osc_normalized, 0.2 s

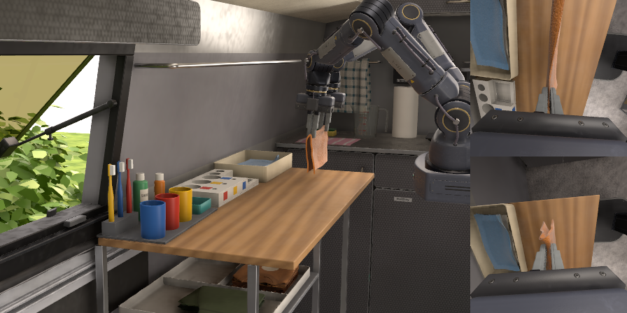R 492 -114 994, 10 1 -100, -100 -1 -10, 9. L 490 66 993, 10 0 -100, -100 0 -10, 4. Base. Camera 21 1994 1239, 35 -92 -16, -94 -35 0

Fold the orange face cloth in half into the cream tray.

[0.000, 0.000, 0.000, 0.000, 0.000, 0.000, 0.89, 0.000, 0.000, 0.000, 0.000, 0.000, 0.000, 1.00, 0.000, 0.000, 0.000]
